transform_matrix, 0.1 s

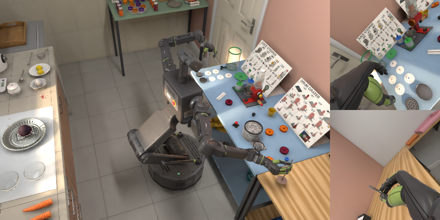R 289 -783 190, 94 -35 0, -35 -94 0, 4, tips 14 36 125, 23 54 126, 6 56 125, -10 40 61, -21 40 55. L 450 308 208, 1 1 -100, -92 39 0, 71, tips 15 -4 125, 23 -90 125, 6 -90 125, -10 -40 66, -21 -39 60. Base. Camera -753 -1244 1569, 32 62 -72, 89 -45 0
right matrix: 0.000 -0.353 0.936 0.289 -0.004 -0.936 -0.353 -0.783 1.000 -0.004 -0.002 0.190; gripper: 0.004; thumb: 0.014 0.036 0.125; index: 0.023 0.054 0.126; middle: 0.006 0.056 0.125; ring: -0.010 0.040 0.061; little: -0.021 0.040 0.055
left matrix: -0.393 -0.920 0.006 0.450 -0.919 0.393 0.011 0.308 -0.013 -0.001 -1.000 0.208; gripper: 0.071; thumb: 0.015 -0.004 0.125; index: 0.023 -0.090 0.125; middle: 0.006 -0.090 0.125; ring: -0.010 -0.040 0.066; little: -0.021 -0.039 0.060
base: 0.000 0.000 0.000

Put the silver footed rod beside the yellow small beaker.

right matrix: 0.000 -0.322 0.947 0.315 -0.007 -0.947 -0.322 -0.746 1.000 -0.006 -0.002 0.195; gripper: 0.001; thumb: 0.015 0.045 0.122; index: 0.023 0.050 0.124; middle: 0.006 0.052 0.123; ring: -0.010 0.040 0.060; little: -0.021 0.040 0.054
left matrix: -0.393 -0.919 0.006 0.450 -0.919 0.393 0.010 0.309 -0.011 -0.001 -1.000 0.207; thumb: 0.015 -0.003 0.125; index: 0.024 -0.090 0.125; ring: -0.010 -0.041 0.066
base: 0.000 0.000 0.001
